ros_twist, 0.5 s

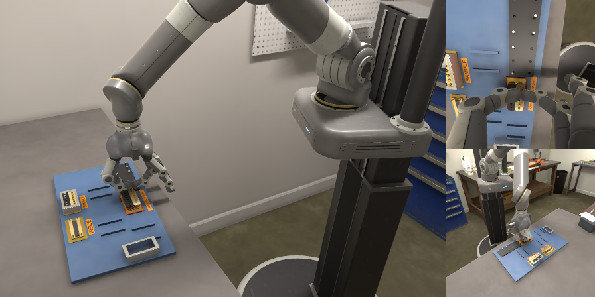R 620 70 925, 2 1 -100, -95 -30 -3, 0, tips 0 -12 158, 30 95 176, 0 9 160, -30 96 176. Base. Camera 514 965 1566, -13 -85 -51, -99 12 4

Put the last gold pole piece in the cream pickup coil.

twist: {linear: {x: 0.001, y: 0.000, z: -0.021}, angular: {x: 0.00, y: 0.00, z: 0.00}}
gripper: {position: 0.000}
thumb: {thumb_x: 0.000, thumb_y: 0.008, thumb_z: -0.006}
index: {index_x: 0.000, index_y: 0.000, index_z: 0.000}
middle: {middle_x: 0.000, middle_y: -0.011, middle_z: -0.012}
ring: {ring_x: 0.000, ring_y: 0.000, ring_z: 0.000}
cmd_vel: {linear: {x: 0.000, y: 0.000}, angular: {z: 0.000}}
